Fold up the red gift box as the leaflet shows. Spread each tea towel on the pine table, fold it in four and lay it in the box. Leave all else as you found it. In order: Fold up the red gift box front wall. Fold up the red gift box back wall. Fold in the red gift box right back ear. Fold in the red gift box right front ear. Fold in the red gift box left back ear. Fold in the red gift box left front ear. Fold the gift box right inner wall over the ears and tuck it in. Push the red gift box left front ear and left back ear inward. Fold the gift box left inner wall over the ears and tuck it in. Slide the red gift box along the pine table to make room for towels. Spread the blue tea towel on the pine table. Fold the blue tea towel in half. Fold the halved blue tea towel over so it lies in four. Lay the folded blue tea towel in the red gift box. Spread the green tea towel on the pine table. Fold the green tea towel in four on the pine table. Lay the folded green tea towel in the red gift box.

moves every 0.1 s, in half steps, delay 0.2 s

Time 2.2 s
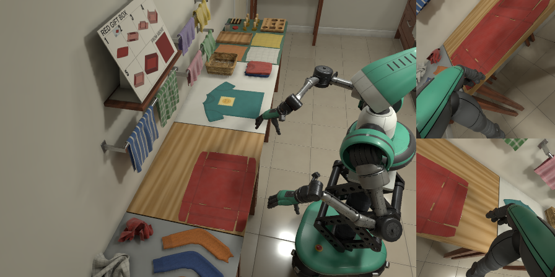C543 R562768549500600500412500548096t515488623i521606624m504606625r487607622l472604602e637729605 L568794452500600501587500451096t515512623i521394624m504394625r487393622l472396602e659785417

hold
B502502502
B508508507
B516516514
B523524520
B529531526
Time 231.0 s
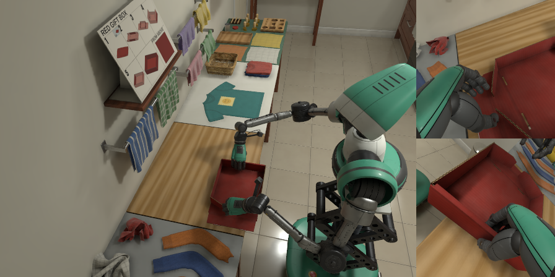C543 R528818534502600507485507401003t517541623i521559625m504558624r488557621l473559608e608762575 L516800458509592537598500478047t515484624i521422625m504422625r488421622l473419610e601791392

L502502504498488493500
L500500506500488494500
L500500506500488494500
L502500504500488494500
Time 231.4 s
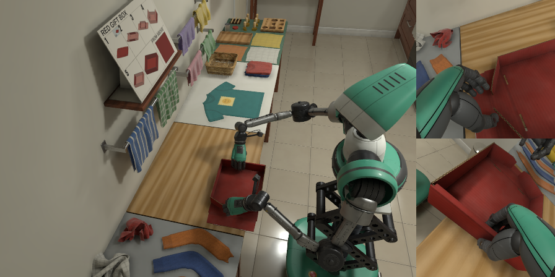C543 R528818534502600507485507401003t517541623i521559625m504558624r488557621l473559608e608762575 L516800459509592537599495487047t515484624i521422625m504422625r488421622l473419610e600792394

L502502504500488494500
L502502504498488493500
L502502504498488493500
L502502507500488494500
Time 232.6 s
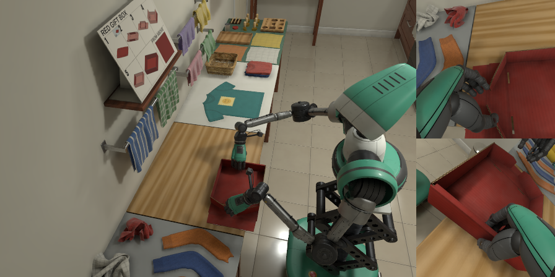C543 R528818534502600507485507401003t517541623i521559625m504558624r488557621l473559608e608762575 L518802463511592538598483512047t515484624i521422625m504422625r488421622l473419610e597793401

L513506537497512500500
L518508544497512500500
L518508544497512500500
L516512537499512502500
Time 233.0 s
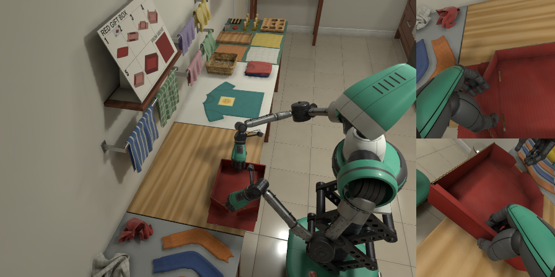C543 R528818534502600507485507401003t517541623i521559625m504558624r488557621l473559608e608762575 L520803470514593535598483506047t515484624i521422625m504422625r488421622l473419610e595793404

L512516529500510500500
L512526520500506500500
L511534515
L512538507
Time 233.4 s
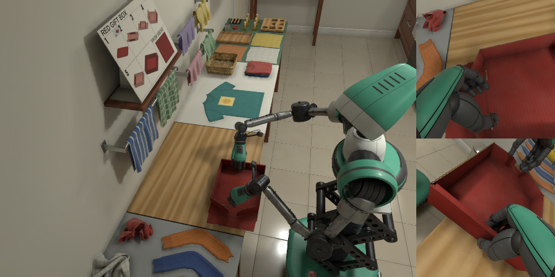C543 R528818534502600507485507401003t517541623i521559625m504558624r488557621l473559608e608762575 L523807476516593533599483499047t515484624i521422625m504422625r488421622l473419610e596794406

Rt500534481m500491496 L514536502
L522526492
L530514489
L532506487
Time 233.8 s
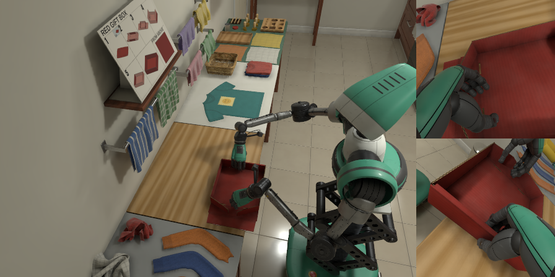C543 R528818534502600507485507401003t517541623i521559625m504558624r488557621l473559608e608762575 L526814477516593533599483499047t515484624i521422625m504422625r488421622l473419610e601796405

L529502490
L524500494
L518498494
L511500496
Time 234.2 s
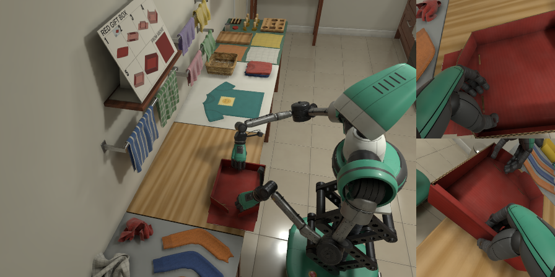C543 R528818534502600507485507401003t517541623i521559625m504558624r488556621l473559608e608762575 L533815475516593533599483499047t515484624i521422625m504422625r488421622l473419610e605797401

hold
hold
hold
L497488503497500500500t500507500i500494500m500494500r500495500l500495500
L493474505495502503500t500514500i500489500m500489500r500489500l500490499
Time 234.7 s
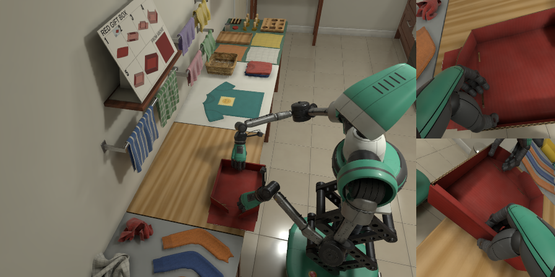C543 R528818534502600507485507401003t517541623i521559625m504558624r488557621l473559608e608762575 L534815474516593533599483499047t515484624i521422625m504422625r488421622l473419610e606797401

L488462508493504505500t500517500i500484500m500484500r500484500l500487497
L486458507492504506500t500517500i500483500m500483500r500485500l500487495
L483456504489506507500t500516498i500484499m500482500r500486500l500487494
L483456501486508507500i500489499r500491500l500492496
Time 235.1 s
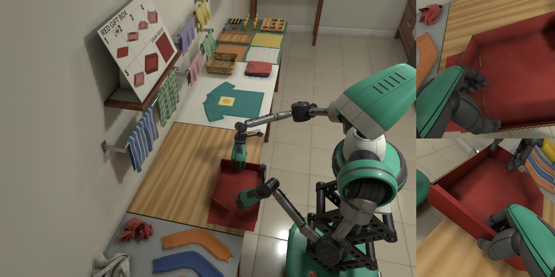C543 R528818534502600507485507401003t517541623i521559625m504558624r488557621l473559608e608762575 L532809475515594529599485498075t515499625i521409626m504409625r488408622l472408608e601796403

L479464498486510507500i500494499r500492500
L475474492485510508500l500498499
Rt501534480i499474487r500494497 L472484484485508508500t500501500l500499500
L467492474488508508500r500499500
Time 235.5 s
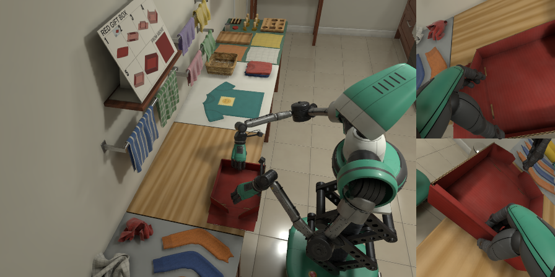C543 R528818534502600507485507401003t517541623i521559625m504558624r488557621l473559608e608762575 L528801475511598519599490493096t515512623i521394624m504394625r488395622l472398603e593792405

L460496464488508508500l500499500
L457498458488510508500
L459498455488508508500
R500498500i501475488m501491496r501496498 L465500458491508508500
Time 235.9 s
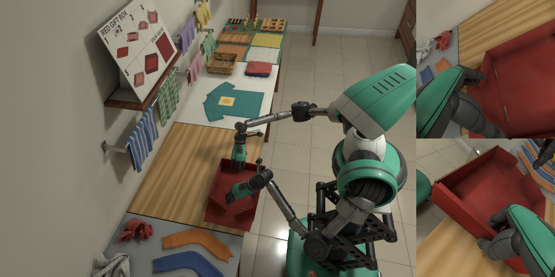C543 R528818534502600507485507401003t517541623i519559625m504558624r488555621l473559608e608762575 L520800468506599509599495488096t515512623i521394624m504394625r488393622l472397603e589789401

L471508463492506506500
L479516466493504505500
Ri500474487 L487520476496502505500
L491518482497502503500
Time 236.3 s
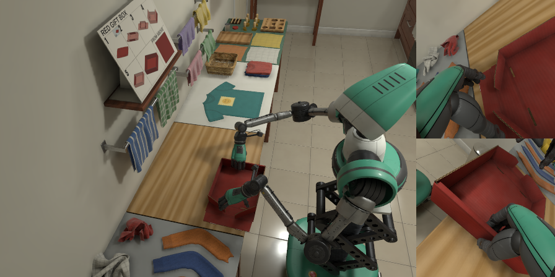C543 R528818534502600507485507401003t518541623i520559625m504558624r488555620l473559608e608762575 L513801460502600502598498483096t515512623i521394624m504394625r488393622l472397603e589787396

L495510490
L498502496
hold
hold
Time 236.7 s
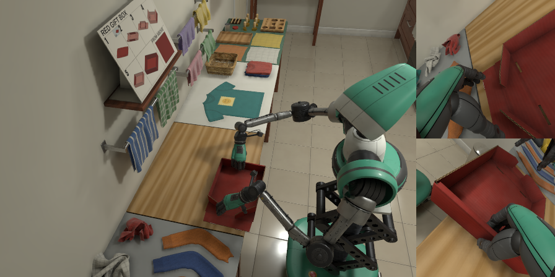C543 R528818534502600507485507401003t518541623i519559625m504558624r488555620l473559608e608762575 L511804456500600500598500482096t515512623i521394624m504394625r488393622l472397603e591787395

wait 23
Rt499534481i501474488
hold
hold
hold
hold
hold
hold
hold
hold
hold
hold
hold
hold
hold
hold
hold
hold
hold
L494506500500502500500
L487514500500504500500
L482524500500506500500
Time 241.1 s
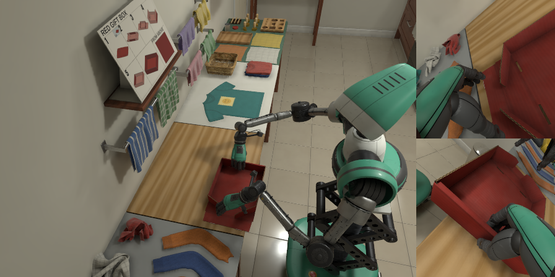C543 R528818534502600507485507401003t518541623i520559625m504558624r488555620l473559608e608762575 L511804456500600500598500482096t515512623i521394624m504394625r488393622l472397603e591787395

L481530505500508500500
L484538507500508500500
L488540511
L497532519
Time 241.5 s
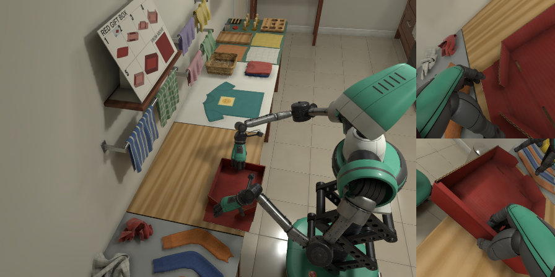C543 R528818534502600507485507401003t518541623i520559625m504558624r488555620l473559608e608762575 L507810457501600500597499477096t515512623i521394624m504394625r488393622l472397603e590787396

L507520526
L512510536
L515504544
L514498546
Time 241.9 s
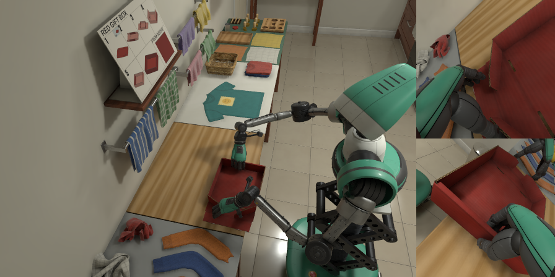C543 R528818534502600507485507401003t518541623i520559625m504558624r488555620l473559608e608762575 L507816461501600500597499476096t515512623i521394624m504394625r488393622l472397603e591789399

L515498547500502500500
L515500544
L514500543
L512500539
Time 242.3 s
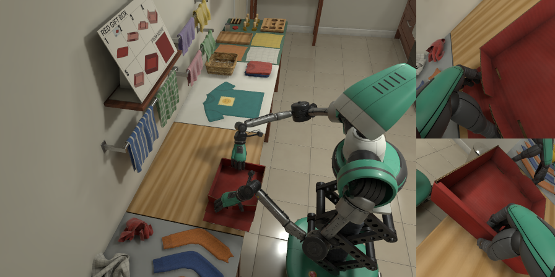C543 R528818534502600507485507401003t518541623i520559625m504558624r488555620l473559608e608762575 L510816471501600500597499475096t515512623i521394624m504394625r488393622l472397603e589790405

L513500534
L511500527
L507500519
L504498511
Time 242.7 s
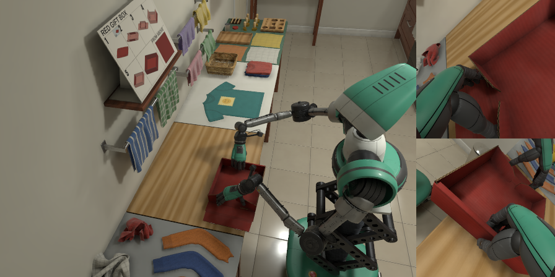C543 R528818534502600507485507401003t518541623i520559625m504558624r488555620l473559608e608762575 L512816479500600500597499475096t515512623i521394624m504394625r488393622l472397603e589791410

L502498504t501500500
hold
hold
hold
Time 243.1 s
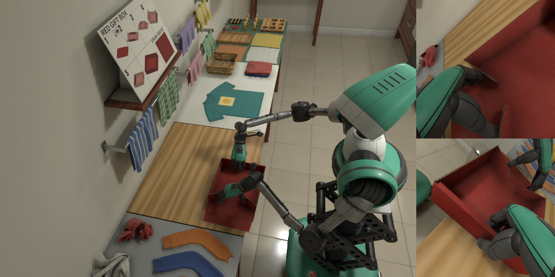C543 R528818534502600507485507401003t518541623i520559625m504558624r488555620l473559608e608762575 L513816481500600500597499475096t515512623i521394624m504394625r488393622l472397603e589791411

L502500501
L503500505
L504500508t501500500
L504498508
L504498508
L505498510t501500499
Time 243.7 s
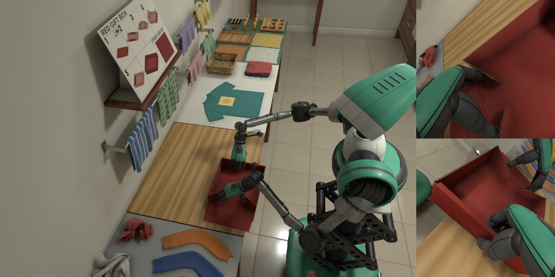C543 R528818534502600507485507401003t518541623i520559625m504558624r488555620l473559608e608762575 L513816482500600500597499475096t515512623i521394624m504394625r488393622l472397603e589791412

L505500510i500501500
L504500508
Ri500474487r500497499 L504500508t501500500
L504498508t501498501i500499500
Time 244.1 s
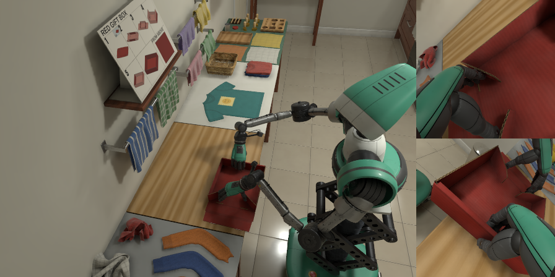C543 R528818534502600507485507401003t518541623i520559625m504558624r488555620l473559608e608762575 L514816483500600500597500475096t515511622i521395624m504394625r488393622l472397603e589791413

L504498508t501496502
L504500508t501496501
L504500508t501498500i500500499
L504500508i501500499
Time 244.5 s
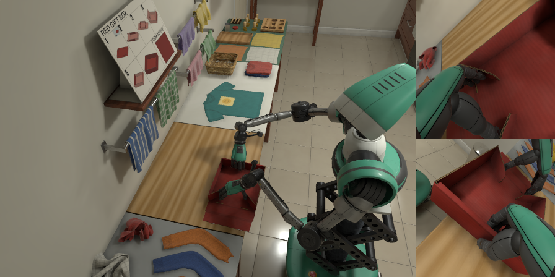C543 R528818534502600507485507401003t517541623i519559625m504558624r488555621l473559608e608762575 L515816485500600500597500475096t516509623i521394624m504394625r488393622l472397603e588792414

L504500508
L504500508
L503498505i501495498
Li500494498
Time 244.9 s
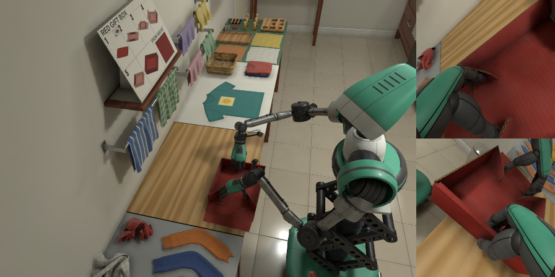C543 R528818534502600507485507401003t517541623i519559625m504558624r488555621l473559608e608762575 L515816487500600500597500475096t516507623i521398626m504394625r488393622l472397603e588792415

Li500493498
Li500493498
hold
hold
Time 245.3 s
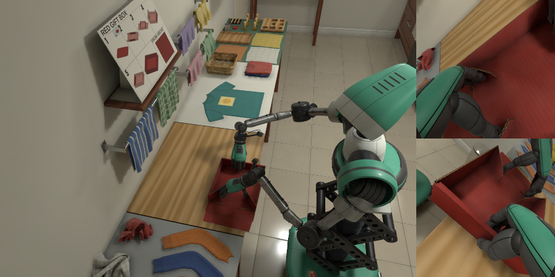C543 R528818534502600507485507401003t517541623i519559625m504558624r488555621l473559608e608762575 L516816487500600500597500475096t516507623i521394624m504394625r488393622l472397603e588792415

Lt500502500i500499500
Lt499504500i500501500
hold
Lt499504500i500501501
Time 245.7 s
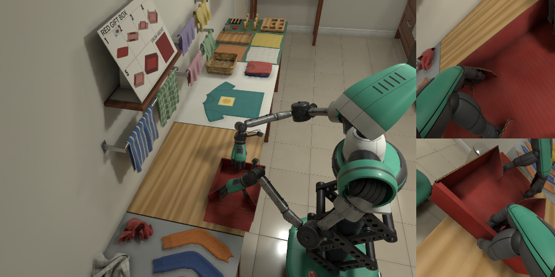C543 R528818534502600507485507401003t517541623i519559625m504558624r488555621l473559608e608762575 L515816487500600500597500475096t516509623i521393624m504394625r488393622l472397603e588792415

hold
Lt500502499
hold
hold
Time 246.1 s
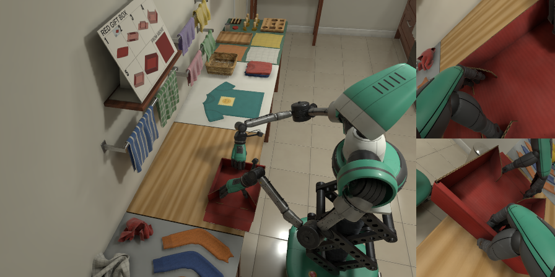C543 R528818534502600507485507401003t517541623i519559625m504558624r488555621l473559608e608762575 L515816487500600500597500475096t515512623i521395625m504394625r488393622l472397603e588792415

hold
L502500504
L504500508
L506500515e495498506
L506500518
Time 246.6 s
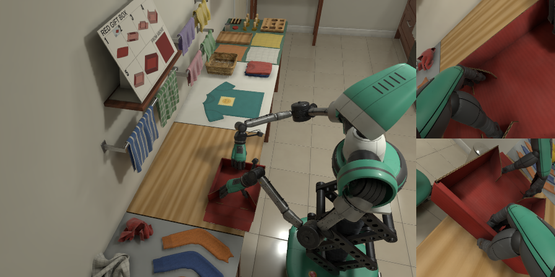C543 R528818534502600507485507401003t517541623i519559625m504558624r488555621l473559608e608762575 L516816488500600500597500475096t515513622i521396625m504394625r488393622l472397603e588792416

L505498519i501497499
L506498521
L506498515t500499500
L502500510t500499501
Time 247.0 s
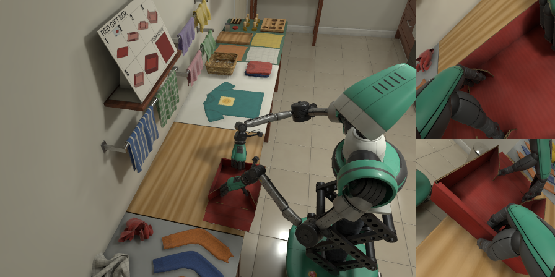C543 R528818534502600507485507401003t517541623i519559625m504558624r488555621l473559608e608762575 L517816492500600500597499475096t515513622i521395624m504394625r488393622l472397603e587791418

L502500504i500501500
hold
hold
hold
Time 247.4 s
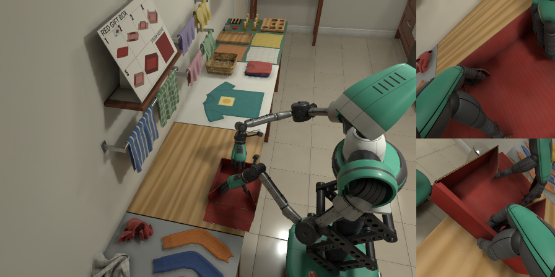C543 R528818534502600507485507401003t517541623i519559625m504558624r488555621l473559608e608762575 L517816494500600500597500475096t515511623i521394624m504394625r488393622l472397603e587791419

R503500500 L501500498
R504500498 L504498498500498500500
R504498498500498500500 L508498496
R507498498 L511498496500498500500
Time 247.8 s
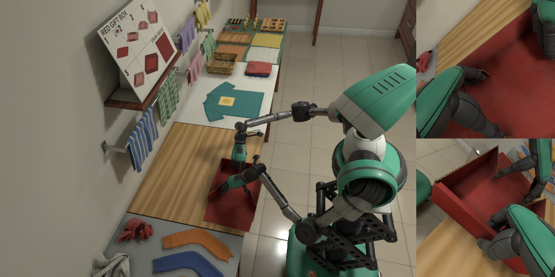C543 R529818534502600507485507401003t517541623i519559625m504558624r488555621l473559608e609762575 L518816493500600500597500476096t515511623i521395624m504394625r488393622l472397603e588792419

R507498498500498500500 L511500496500496500500
R507500498 L511500496
R507500498500498500500 L513500498500498500500
R507500498 L511500496500498500500
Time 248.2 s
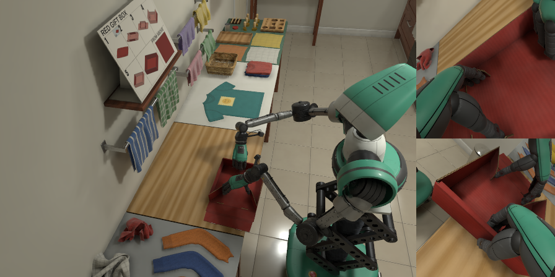C543 R530818534502600507486507401003t518541623i519559625m504558624r488555621l473559608e609762576 L520816493500600500597500478096t515511623i521395624m504394625r488393622l472397603e589792419

R507498498500496500500 L511500496500496500500
R507498498 L511498496
R505500497 L510498498500498500500
hold
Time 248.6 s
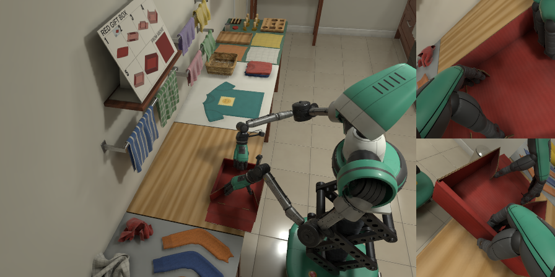C543 R531818533502600506488507401003t518541623i519560625m504558624r488555620l473559608e610762577 L522816492500600500598500480096t515511623i521395624m504394625r488393622l472397603e590793418

L503500500
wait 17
Rm500492497r501496498
hold
hold
hold
Rm501492496r500497499
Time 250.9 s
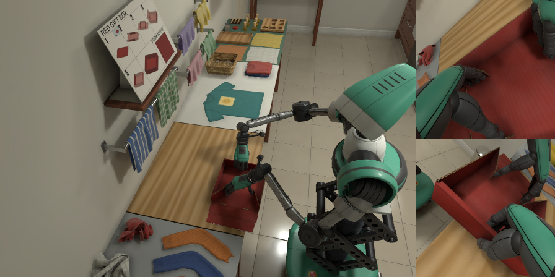C543 R532818533502600506488507401003t518541623i519559625m504558624r488555620l473559608e610762577 L523816492500600500598500480096t515511623i521395624m504394625r488393622l472397603e591793418

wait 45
Rt498534480i500473487
hold
hold
R503498500
hold
hold
hold
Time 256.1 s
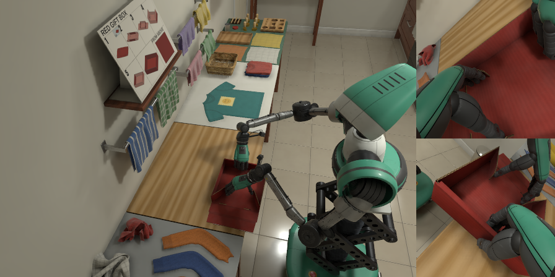C543 R532818533501600506488507401003t518541623i521559625m505557624r488555621l473559608e611762577 L523816492500600500598500480096t515511623i521395624m504394625r488393622l472397603e591793418

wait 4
L496500489
L490498478500502500500
L484498466
L481498460500504500500
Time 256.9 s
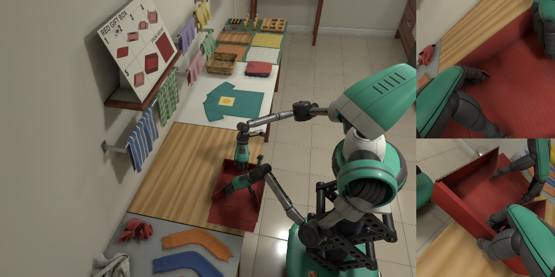C543 R532818533501600506488506401003t518541623i521559625m505558624r488555621l473559608e611762577 L522816490500600500598500480096t515511623i521395624m504394625r488393622l472397603e591793416

L481500455500504500500
L480500449500504500500
L481500445
L482498443
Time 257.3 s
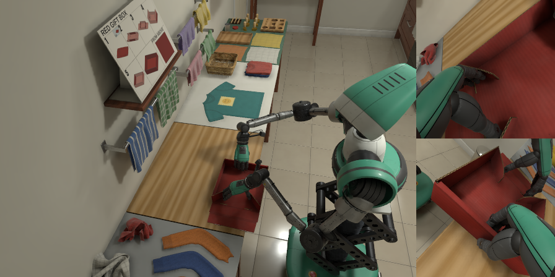C543 R532818533501600506488506401003t518541623i521559625m505558624r488555621l473559608e611762577 L518816482500600500597500477096t515511623i521395624m504394625r488393622l472397603e591792409

L484494445e504488459
L484492447e502486460
L488484456499502502500
R500500500 L493474462500506503500
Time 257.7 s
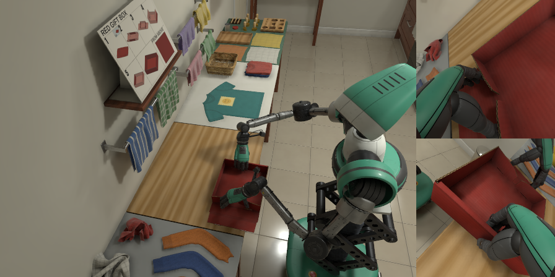C543 R532818533501600506488506401003t518541623i521559625m505558624r488555621l473559608e611762577 L515815470500600500597500477096t515512623i521395624m504394625r488393622l472397603e592790401

L496460471500508503500
L498454472500510503500
L501460477502512504500
L503470481503516505500
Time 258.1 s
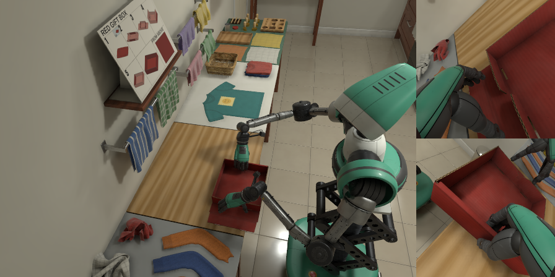C543 R532818533502600506488507401003t518541623i521559625m505558624r488555621l473559608e611762577 L513809463498600500596501472096t515512623i521395624m504394625r488393622l472397603e592787395

L506478484503518505500
L506480484503518505500
L507482485503518505500
L509486486503518505500
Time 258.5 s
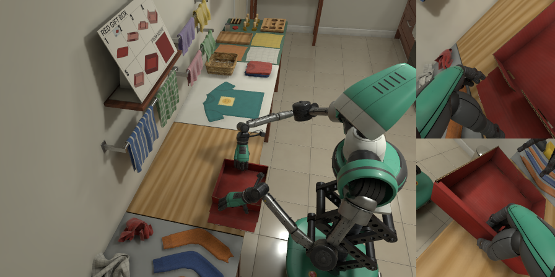C543 R532818533501600506488506401003t518541623i521559625m505558624r488555621l473559608e611762577 L514803459495600502592506461096t515512623i521395624m504394625r488393622l472397603e594785389

L509490489503516505500
L509492492502512504500
L508496494502510504500
L505498497502508501500
